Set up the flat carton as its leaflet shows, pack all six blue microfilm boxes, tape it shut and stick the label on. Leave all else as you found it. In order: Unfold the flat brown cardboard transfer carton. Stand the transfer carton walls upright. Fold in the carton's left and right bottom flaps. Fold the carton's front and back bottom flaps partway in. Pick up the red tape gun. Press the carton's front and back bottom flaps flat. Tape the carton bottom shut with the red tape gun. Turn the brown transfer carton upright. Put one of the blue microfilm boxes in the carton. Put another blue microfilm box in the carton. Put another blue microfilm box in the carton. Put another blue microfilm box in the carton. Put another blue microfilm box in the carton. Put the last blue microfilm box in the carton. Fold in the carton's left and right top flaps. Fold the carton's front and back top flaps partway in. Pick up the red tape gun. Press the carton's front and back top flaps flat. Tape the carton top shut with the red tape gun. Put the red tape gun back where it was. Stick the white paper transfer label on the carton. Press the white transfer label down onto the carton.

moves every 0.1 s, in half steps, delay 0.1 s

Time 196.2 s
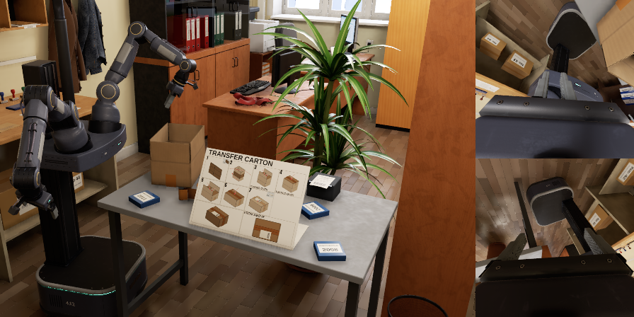C522 R326708634487581558407471520110e328612662 L414667837454589498523510403020e377581869

R449506448487486487500 L540482495494524475500
R447506448486488485500 L539480493495524477500
R447506448486488485500 L541476491494526475500
R449506448486486485500 L542474486494526475500
R450506450486486485500 L542472486494526475500
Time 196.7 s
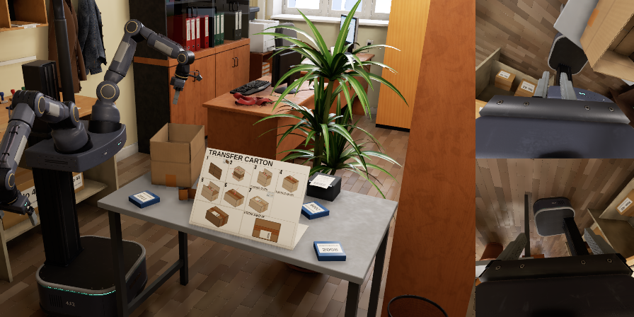C522 R312710619493589546402486511110e320616659 L425661835476597502500502400020e374579868

R453506453487488487500 L545468484494526475500
R458504458489490488500 L543468482494524475500
R463504465490492490500 L535472482495520479500
R471502472492494492500 L524478486496514484500
R484500485495496495500 L511488495498508492500
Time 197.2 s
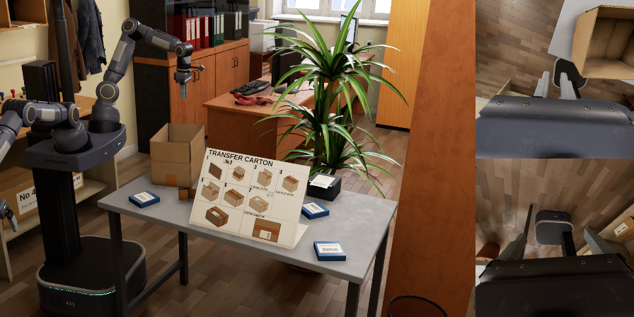C522 R301712608499593537400498502110e311623657 L436654830497600501480500402020e371577867

L504496501
hold
hold
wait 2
R499498504 L497500505
R499498506
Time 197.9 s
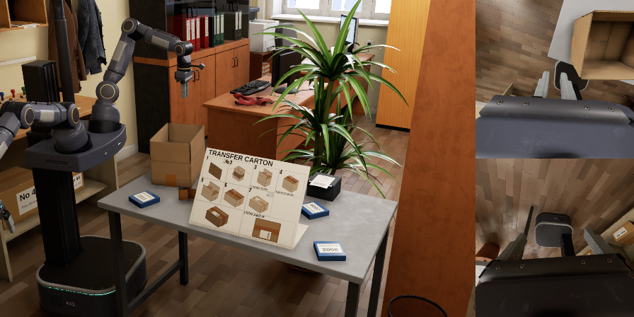C522 R299712606500594535400500500110e310625656 L438653829500600500477500403020e371577867

L497500505
hold
hold
hold
B498497503
B494491509
